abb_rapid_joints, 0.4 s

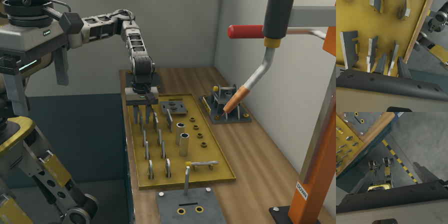R joints -11 140 39 97 142 -99 34, 349 -257 396, 0 0 -100, 0 -100 0, 110. L joints 94 67 -109 126 82 -77 -5, 342 259 40, 0 0 -100, -90 -44 0, 30. Torso joints 342. Base. Camera 683 -681 653, -22 84 -50, 96 27 4
T_ROB_R: MoveAbsJ [-11.0,139.5,39.1,97.1,141.6,-99.2,34.4], vmax, fine, tool0;
T_ROB_R: g_MoveTo 110.0;
T_ROB_L: MoveAbsJ [94.3,67.3,-109.4,125.8,82.4,-76.5,-4.8], vmax, fine, tool0;
T_ROB_L: g_MoveTo 29.9;
Set_torso [341.6];
Set_base [0.0,0.0,0.0];

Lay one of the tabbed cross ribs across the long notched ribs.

T_ROB_L: g_MoveTo 0.0;
Set_base [-0.1,0.0,0.0];
